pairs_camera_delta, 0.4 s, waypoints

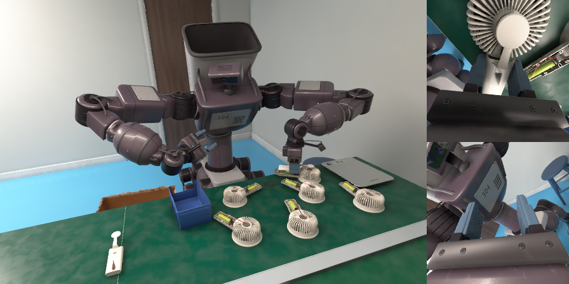R -25 -7 900, 65 -43 63, 63 76 -12, 56. L 339 110 990, 8 94 34, -34 35 -87, 36. Camera 522, -7 -93 -36

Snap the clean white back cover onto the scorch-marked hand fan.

R: position x=+0 y=+0 z=+0 rotation rx=+0.0 ry=+0.0 rz=-0.1 | L: position x=+0 y=+8 z=+5 rotation rx=+0.3 ry=-0.1 rz=+0.3 grip=-9
